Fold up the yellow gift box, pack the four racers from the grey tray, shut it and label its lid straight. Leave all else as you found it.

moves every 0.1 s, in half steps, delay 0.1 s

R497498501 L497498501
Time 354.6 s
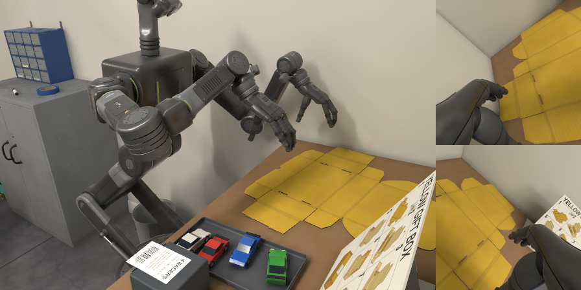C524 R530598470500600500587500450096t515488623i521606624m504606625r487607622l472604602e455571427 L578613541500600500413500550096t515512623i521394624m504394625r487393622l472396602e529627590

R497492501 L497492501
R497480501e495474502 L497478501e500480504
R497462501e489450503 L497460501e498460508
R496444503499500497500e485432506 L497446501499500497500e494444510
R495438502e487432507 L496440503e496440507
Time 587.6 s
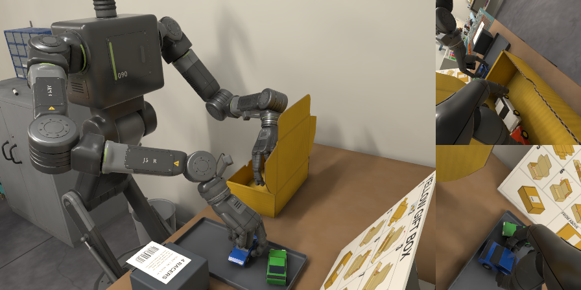C524 R509638415500600500588500452035t515521624i523571625m506571625r490540561l479540555e412569415 L531629487527595483560498580096t515513623i524394624m506394625r490460566l479460559e496604574

R478404547r500501497l500501498e482460479 L486398533495486504500
R464426576500502500500e483478486 L497430546492478507500
R459444594500504500500e486490492 L508464559490470510500
R465458604r500501498l500501498e506498501 L517488564489464512500
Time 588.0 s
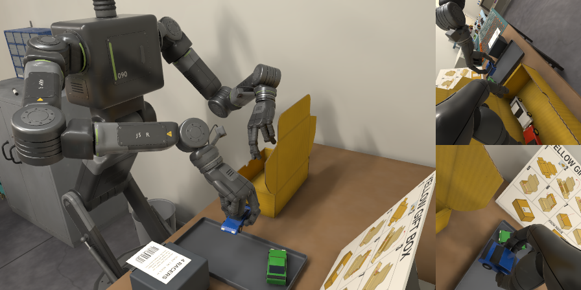C524 R504622424500600500587500451035t515521624i523571625m506571625r490541558l478541553e409562411 L529613493526595482552502586096t515513623i524394624m506394625r490460566l479460559e498603578

R482470611500504500500e530506512 L520498566487460511500
R506480613e557512525 L521500564487460511500
R530486611499504502500r499502499e577516538 L521500564488460509500
R546494606e589516550 L522500563488460509500
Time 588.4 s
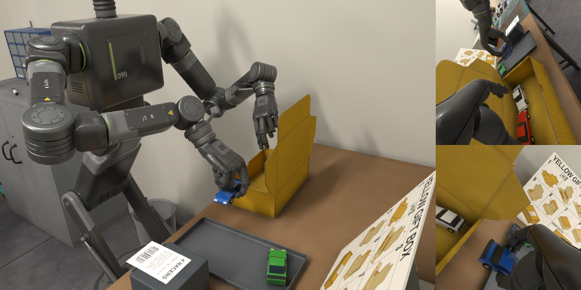C524 R502617444501600500586499449035t515521624i523571625m506571625r490542556l478542551e413563412 L533612505523595480528513595096t515513623i524394624m506394625r490460566l479460559e492606589

R556498605502502501500e593516559 L520500564488460509500e449518538
R558500601e590514564 L520500564487462511500
R558498601500502500500e587512569 L518500563487462511500
R558498601e585510577 L518498563488460509500
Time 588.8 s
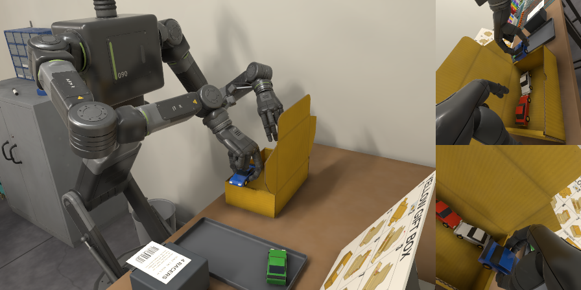C524 R513617464500600500585501448035t515521624i523571625m506571625r490543556l478542551e430566423 L537612517522595478502522597096t515513623i524394624m506394625r490460566l479460559e483609596

R558500601e580508583 L518500563488460509500
R558498601e575504587 L518498563488460509500
R559498599501502498500e569500593 L518500563487462511500
R557498598e563498597 L518500563487462511500
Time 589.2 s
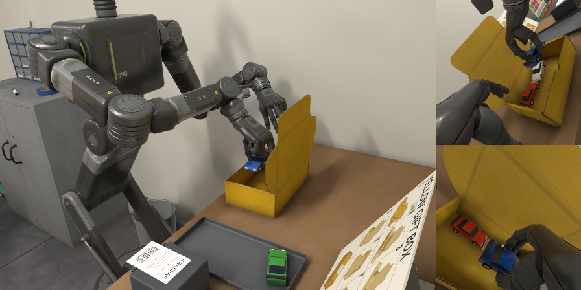C524 R524617483499600500585501447035t515521624i523571625m506571625r490543556l478542551e445567438 L541612529522594476475530592096t515513623i524394624m506394625r490460566l479460559e473612601

R557498598501502498500e557496603 L518498563488460509500
R545500580e544496586 L519498561490460510500
R525498546 L517498560490460510500
L514498549491470509500
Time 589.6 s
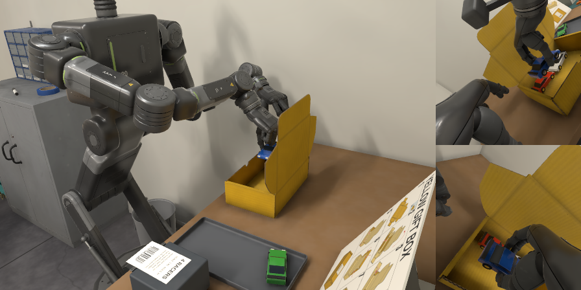C524 R535618500499600500584501446035t515521624i523571625m506571625r490543556l478542551e456566456 L545613541522594474450534580096t515513623i524394624m506394625r490460566l479460559e465613603

L506498526495482504500
hold
R498498499
hold
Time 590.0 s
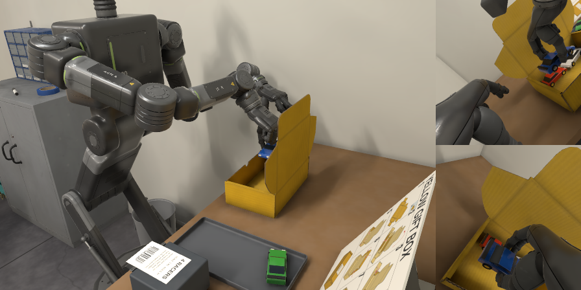C524 R535617500500600500584500446035t515521624i523571625m506571625r490543556l478542551e457566458 L546613546522594473441535573096t515513623i524394624m506394625r490460566l479460559e461614603

hold
hold
L497498496
R497498496t500517496m500491498 L496498495
hold
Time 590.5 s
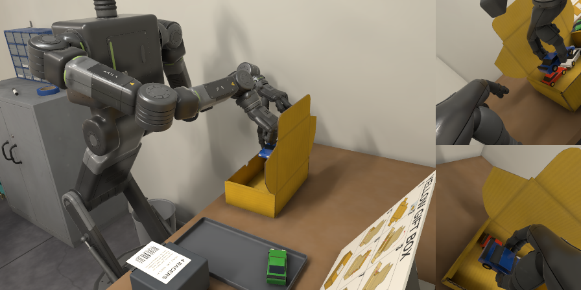C524 R535618501500600500584500446035t515521624i523571625m506571625r490543556l478542551e457566458 L546613546522594473441535573096t515513623i524394624m506394625r490460566l479460559e461614603

hold
hold
R498534499
R499574497
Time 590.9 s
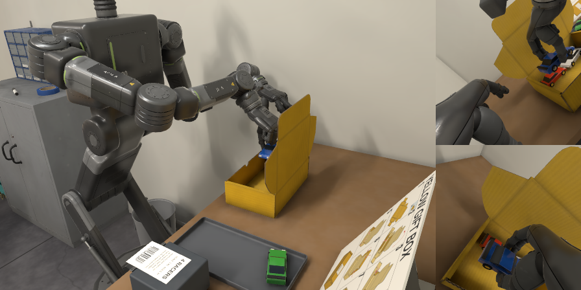C524 R535618500500600500584500446035t515522624i523571625m506572625r490543556l478542551e457566458 L546613546522594473441535573096t515513623i524394624m506394625r490460566l479460559e461614602

R497602498
R498596499
R498578499e492530523
R498556499e496518519
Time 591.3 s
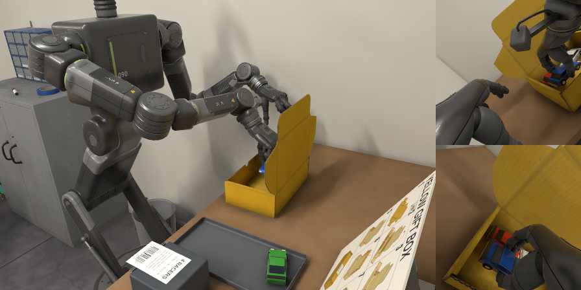C524 R535633500499600500584500446035t515522624i523571625m506572626r490543556l478542551e454574461 L546613546522594473441535573096t515513623i524394624m506394625r490460566l479460559e461614602

R498528499
hold
hold
hold
